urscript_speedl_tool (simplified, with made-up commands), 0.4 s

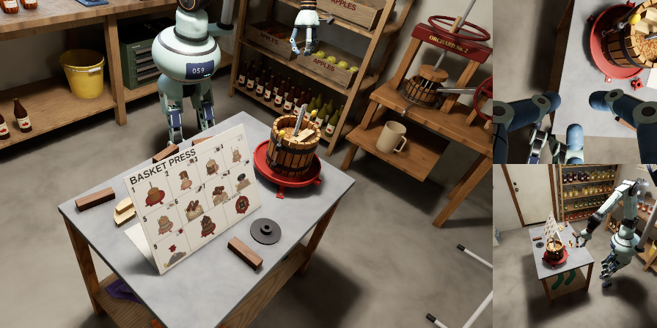R 309 521 1281, 11 93 -35, -85 -9 -51, 33, tips 0 -25 147, 21 12 146, -21 12 146. Base. Camera 1634, 10 66 74, 99 -15 0

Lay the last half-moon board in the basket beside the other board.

speedl(in_tool([0.000, 0.000, 0.000, 0.00, 0.00, 0.00]), a=5)
rq_move(195)
set_thumb([0.000, 0.000, 0.000])
set_index([0.000, 0.000, 0.000])
set_middle([0.000, 0.000, 0.000])
set_base([0.049, -0.155, 0.263])
